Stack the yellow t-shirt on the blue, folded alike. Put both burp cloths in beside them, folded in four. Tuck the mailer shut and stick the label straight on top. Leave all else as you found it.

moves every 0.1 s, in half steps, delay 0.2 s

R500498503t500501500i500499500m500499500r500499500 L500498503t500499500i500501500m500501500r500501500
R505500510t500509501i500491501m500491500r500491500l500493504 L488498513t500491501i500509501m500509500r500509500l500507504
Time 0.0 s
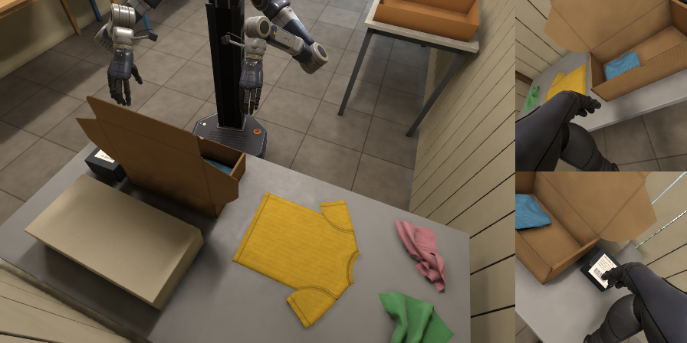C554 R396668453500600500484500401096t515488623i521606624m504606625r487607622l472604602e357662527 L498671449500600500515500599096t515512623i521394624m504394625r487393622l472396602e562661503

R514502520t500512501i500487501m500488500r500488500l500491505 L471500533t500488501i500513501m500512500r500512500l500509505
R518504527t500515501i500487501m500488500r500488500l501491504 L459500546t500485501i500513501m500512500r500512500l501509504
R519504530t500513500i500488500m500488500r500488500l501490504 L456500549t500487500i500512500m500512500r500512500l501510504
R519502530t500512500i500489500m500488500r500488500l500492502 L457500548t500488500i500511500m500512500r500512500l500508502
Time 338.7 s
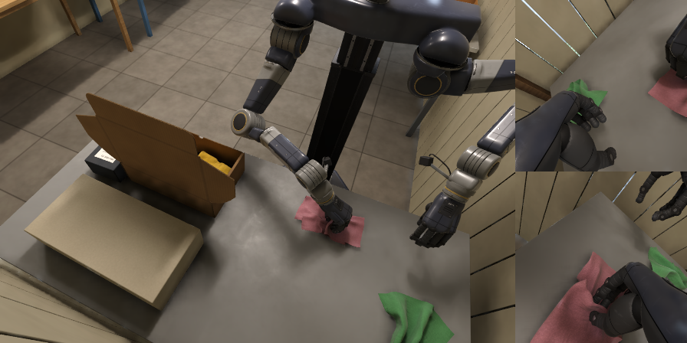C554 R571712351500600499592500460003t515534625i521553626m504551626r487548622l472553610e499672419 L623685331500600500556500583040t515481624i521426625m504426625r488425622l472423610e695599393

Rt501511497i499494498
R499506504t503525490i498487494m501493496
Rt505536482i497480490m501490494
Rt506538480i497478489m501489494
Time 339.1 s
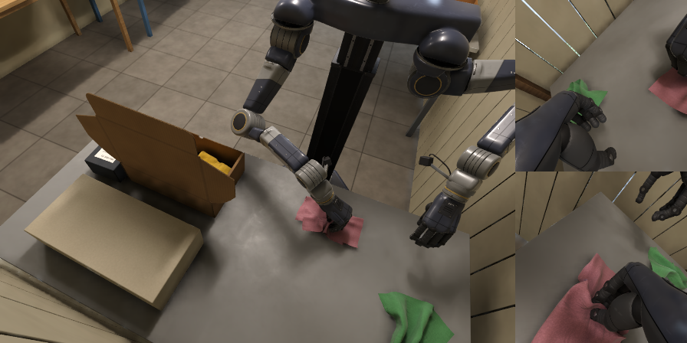C554 R571712351500600499592500460000t514537625i521550626m504548626r487547622l472549610e499672419 L623685331500600500556500583040t515481624i521426625m504426625r488425622l472423610e695599393

R497504503m502490494
hold
R497506503
hold
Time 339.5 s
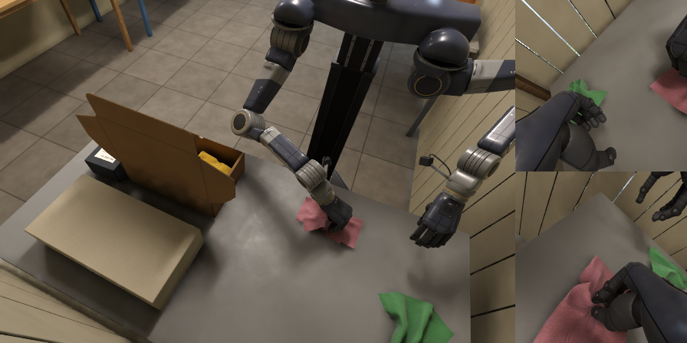C554 R571712351500600499592500460000t516539624i522550626m507549626r487547622l472549610e499672419 L623685331500600500556500583040t515481624i521426625m504426625r488425622l472423610e695599393

hold
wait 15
R499490501
R499480504
R499474504
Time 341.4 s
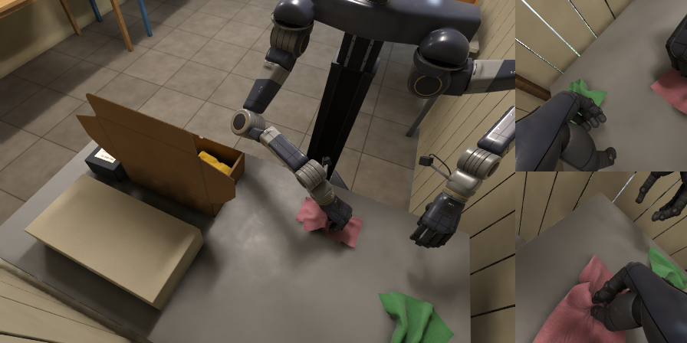C554 R571711351500600499592500460000t516539624i522551626m508549626r487547622l472549610e499672419 L623685331500600500556500583040t515481624i521426625m504426625r488425622l472423610e695599393

R497472503
R500470503
R500470503500498500500
R499470501
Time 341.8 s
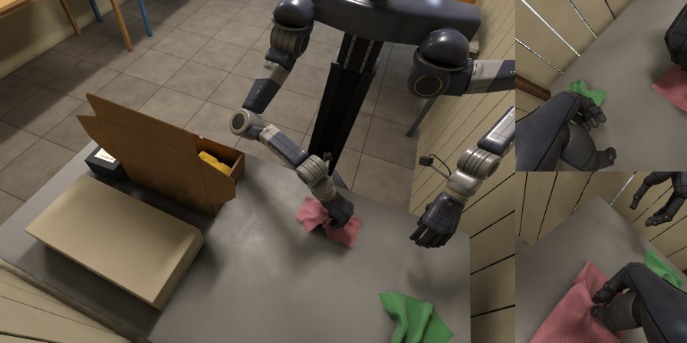C554 R571705351500600499592500460000t516539624i522551626m508549626r487547622l472549610e498670417 L623685331500600500556500583040t515481624i521426625m504426625r488425622l472423610e695599393

R500472503
R499482504
hold
hold
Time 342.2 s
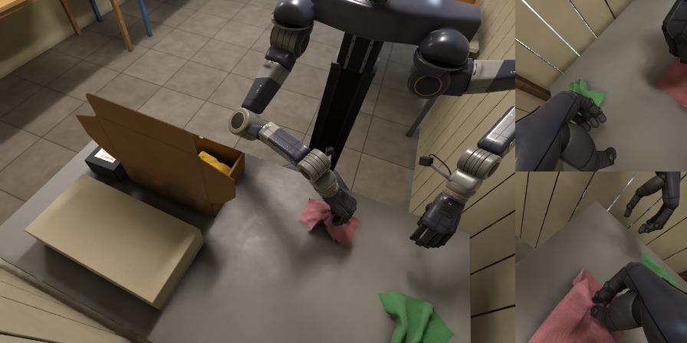C554 R571700351500600499592500461000t516539624i522551626m508549626r487547622l472549610e498668416 L623685331500600500556500583040t515481624i521426625m504426625r488425622l472423610e695599393

hold
hold
hold
R500500503
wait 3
R499482501
R499462501
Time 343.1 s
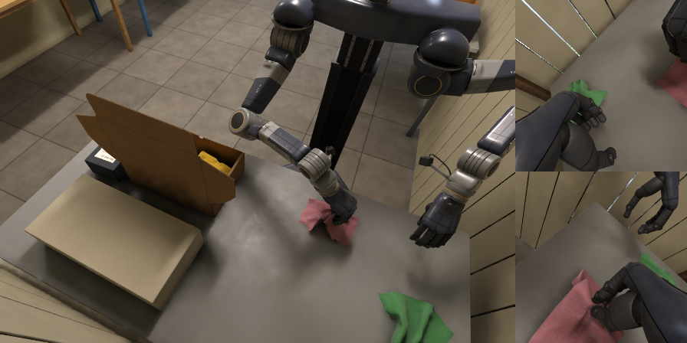C554 R571700351500600500592500460000t516539624i522551626m508549626r487547622l472549610e498668416 L623685331500600500556500583040t515481624i521426625m504426625r488425622l472423610e695599393

R499456501503500500500
R499456501
R499456501e493476483
R500456503e493476483
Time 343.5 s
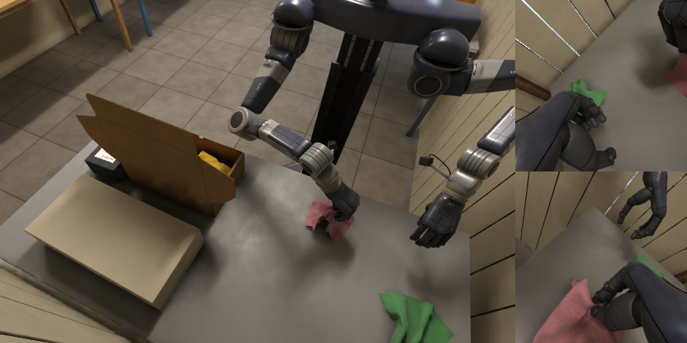C554 R571690351500600501592500460000t516539624i522551626m508549626r487547622l472549610e497665413 L623685331500600500556500583040t515481624i521426625m504426625r488425622l472423610e695599393

R500456503500502500500e495478485
R499456501
R499456501
R500460503
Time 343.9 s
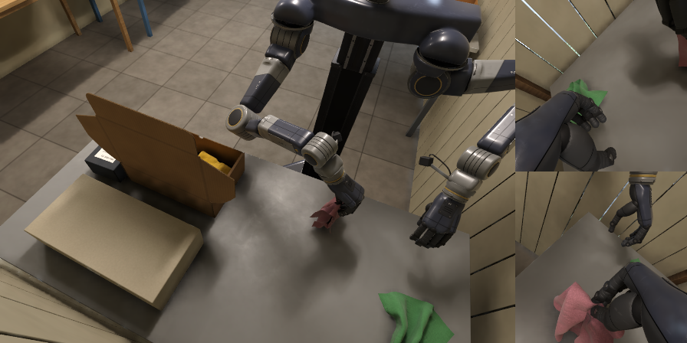C554 R571682351500600501591500460000t516539624i522551626m508549626r487547622l472549610e496660409 L623685331500600500556500583040t515481624i521426625m504426625r488425622l472423610e695599393

R500474503
hold
hold
hold
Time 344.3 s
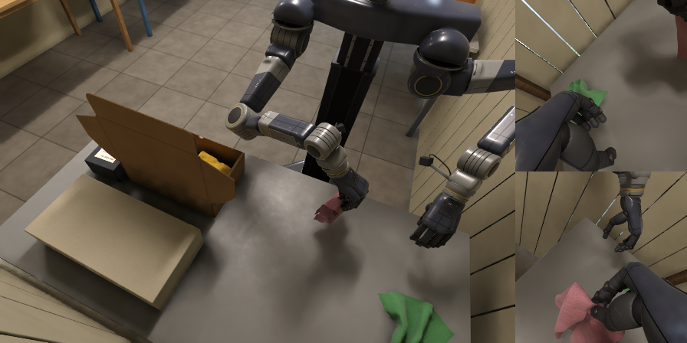C554 R571676351500600501592500460000t516539624i522551626m508549626r487547622l472549610e496657407 L623685331500600500556500583040t515481624i521426625m504426625r488425622l472423610e695599393

hold
hold
hold
hold
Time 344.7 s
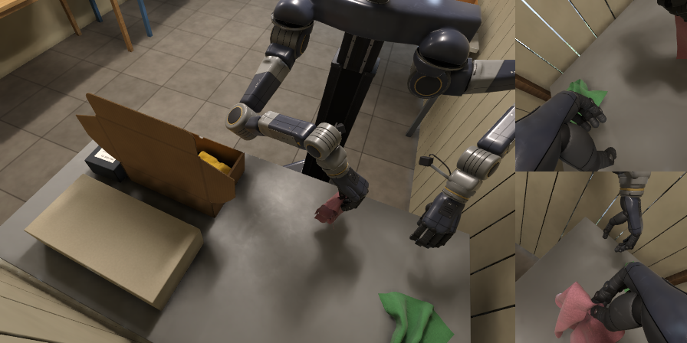C554 R571676351500600501591500460000t516539624i522551626m508549626r487547622l472549610e496657407 L623685331500600500556500583040t515481624i521426625m504426625r488425622l472423610e695599393

hold
hold
hold
hold
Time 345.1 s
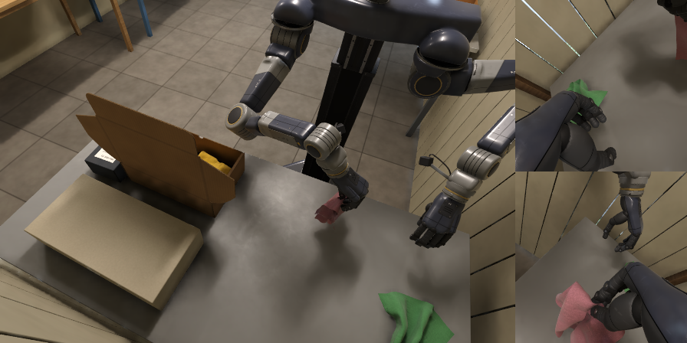C554 R571676351500600501591500460000t516539624i522551626m508549626r487547622l472549610e496657407 L623685331500600500556500583040t515481624i521426625m504426625r488425622l472423610e695599393

hold
hold
hold
R488506508500500503500 L501496501500506500500e501500501
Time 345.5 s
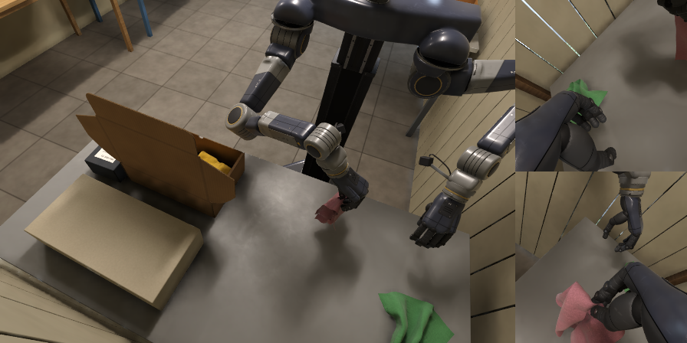C554 R571676351500600501591500460000t516539624i522551626m508549626r487547622l472549610e496657407 L623685331500600500556500583040t515481624i521426625m504426625r488425622l472423610e695599393

R475512513503500505500 L506494500500510500500e503500505
R471514514503500505500 L506494500500512500500
R474514514502500507500 L506494500500512500500
R474514514502500507500 L506494500500512500500
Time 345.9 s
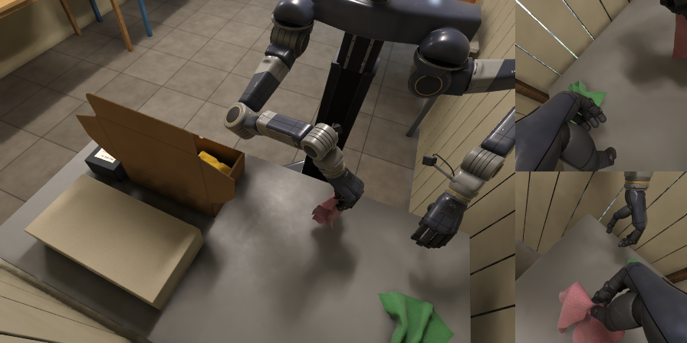C554 R567679353497600502591504460000t516539624i522551626m508549626r487547622l472549610e494658409 L624684330500600500561500579040t515481624i521426625m504426625r488425622l472423610e695599394

R475514513502500507500 L507494498500512500500
R488520508503500508500 L510496498500514500500
R500526503505500510500 L514498496500516500500e509520511
R506530500505500510500 L515498495499518499500
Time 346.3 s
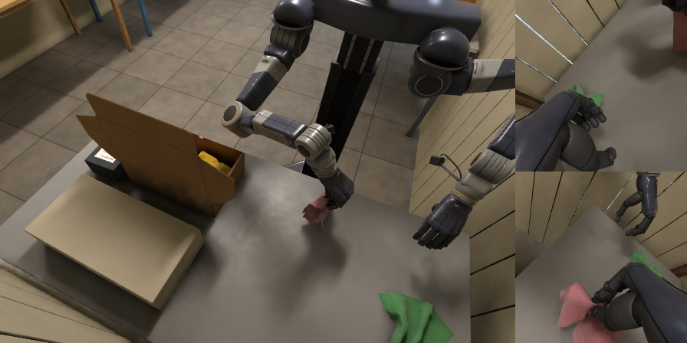C554 R562683355491600504591510460000t516540624i522551626m508549626r487547622l472549610e493659411 L626684330500600500568500573040t515481624i521426625m504426625r488425622l472423610e696601396

R507528498503500511500 L512498495497518500500
R514526496503500511500 L510498498499514501500
R518522495503500508500 L508498500500510500500
R519522493503500508500 L507498501500510500500
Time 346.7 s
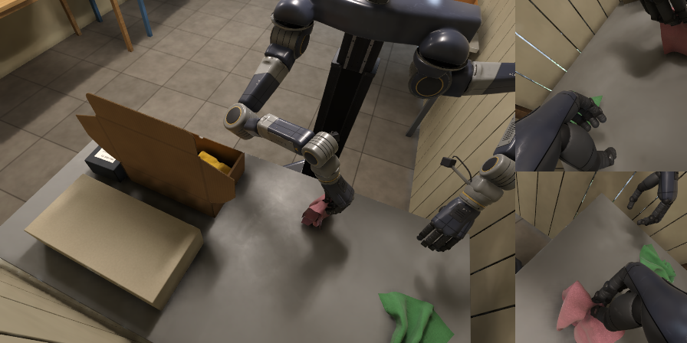C554 R565690354482598508590520460000t516540624i522551626m508549626r487547622l472549610e496658408 L629684328500600500577500563040t515481624i521426625m504426625r488425622l472423610e698607399

R521522492503500508500 L507498498500510500500
R522520493502500507500e522488479 L507500498500508500500
R522520493502500507500 L507500498500508500500
R519520493503500508500 L506498500500510500500
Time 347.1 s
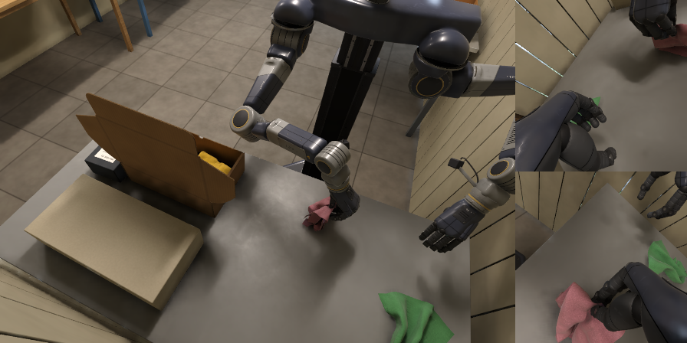C554 R570695352476596511588526461000t516540624i522551626m508549626r487547622l472549610e501656404 L631684327500600500582500558040t515481624i521426625m504426625r488425622l472423610e699611400

R521520492503500508500 L506498500500510500500
R524520492502500507500 L506498500500508500500
R526518491503500505500 L507498498499508499500e500502497
R528518490503500505500 L507498498499508499500
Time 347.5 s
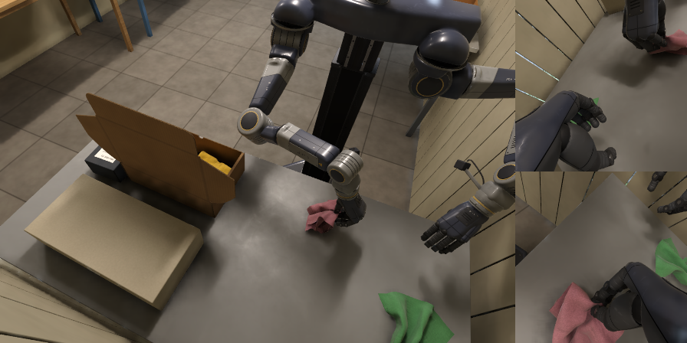C554 R574700349470594513586533462000t516540624i522551626m508549626r487547622l472549610e507655400 L632684326500600500586501552040t515481624i521426625m504426625r488425622l472423610e699615400

R529516488502500504500 L507498501501508499500
R529516488500500506500 L508498500500510500500
R528518490502500507500 L507498498500510500500
R529518491503500505500 L507498498500508500500
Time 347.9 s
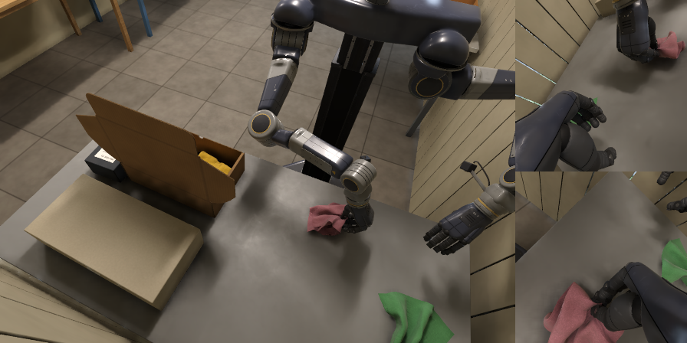C554 R581704346466593515585538463000t516540624i522551626m508550626r487547622l472549610e516653396 L634684326500600500589500545040t515481624i521426625m504426625r488425622l472423610e699616399

R528516490502500504500 L506498500500510500500
R528512490500500503500 L510498498500512500500
R529510488500500503500 L512498495500516500500
R531508490 L512500495500518500500
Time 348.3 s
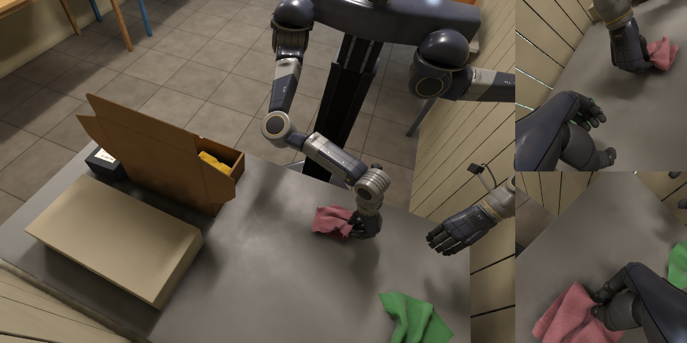C554 R587707344463591517584541463000t516540624i522551626m508550626r487547622l472549610e525651394 L636684325500600500592500539040t515481624i521426625m504426625r488425622l472423610e699618398

R528508490 L514500496500516500500
R515504495499500501500 L508498500500510500500
R504500501
hold
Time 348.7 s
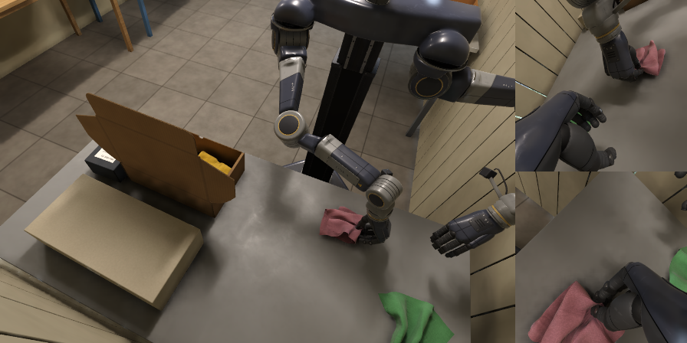C554 R592709342461591517583542463000t516540624i522551626m508550626r487547622l472549610e533649393 L639684324500600500596500528040t515481624i521426625m504426625r488425622l472423610e698621396

hold
hold
hold
R503498500497500492500t503531484i497480491m497490494r500502500l500502500e489498501
R505496497493500483500t501515493i498494496m497500497r500508500l499506500
